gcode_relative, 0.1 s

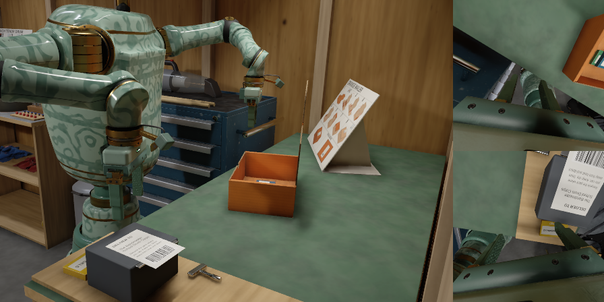R 258 -418 116, 1 0 -100, 8 -100 0, 103. L 417 220 147, 0 0 -100, 1 -100 0, 44. Base. Camera 580 -1103 450, -18 94 -29, 98 19 3

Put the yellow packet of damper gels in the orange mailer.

T1 G91 G1 X-12.1 Y-18.6 Z-1.7 A-0.2 B0.2 C-4.6 S106.8
